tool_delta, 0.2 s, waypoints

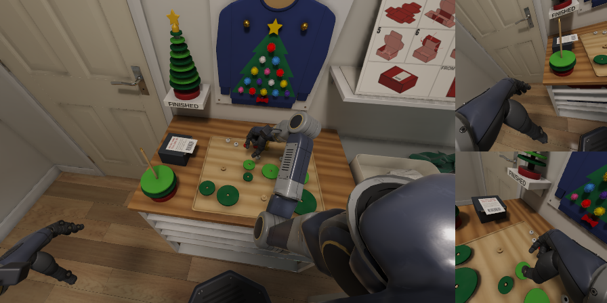R 89 539 458, -32 94 -13, -40 -1 92, 19, tips 15 23 124, 15 70 126, 6 44 74, -10 40 66, -22 39 60. L -363 489 99, 24 97 9, 37 0 -93, 96, tips 15 12 123, 21 -106 124, 4 -106 125, -13 -107 122, -28 -104 102. Base. Head -22 50. Camera 656, 0 77 64, 100 0 0

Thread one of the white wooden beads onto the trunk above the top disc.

R452492486500502501501t500500500i500500500m500500500r500500500l500500500 L500500500
